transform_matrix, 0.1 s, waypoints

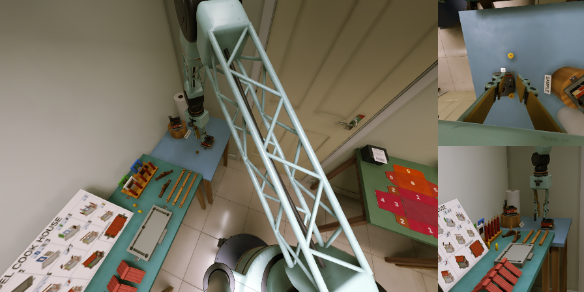R 614 586 108, 0 0 -100, 21 98 0, 34. Camera 47 235 944, 53 20 -82, 35 -94 0
matrix: -0.978 0.209 0.004 0.614 0.209 0.978 0.000 0.586 -0.004 0.001 -1.000 0.108; gripper: 0.034

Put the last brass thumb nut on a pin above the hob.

matrix: -0.906 -0.423 -0.004 0.570 -0.423 0.906 -0.003 0.591 0.005 -0.001 -1.000 0.108
